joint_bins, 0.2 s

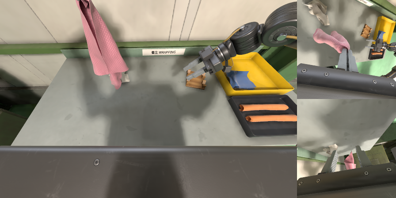R joints 108 57 -100 118 -46 30 75, 466 -183 188, -3 71 -70, -100 -3 1, 49. L joints 152 36 -105 104 -65 47 -7, 454 166 452, 24 -41 -88, -7 -91 41, 2. Torso joints 632. Base. Head 0 58. Camera 119 0 514, 53 0 -85, 0 -100 0

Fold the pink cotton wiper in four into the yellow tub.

128 128 128 128 128 128 128 114 128 128 128 128 128 128 128 0 128 128 128 128 128 128
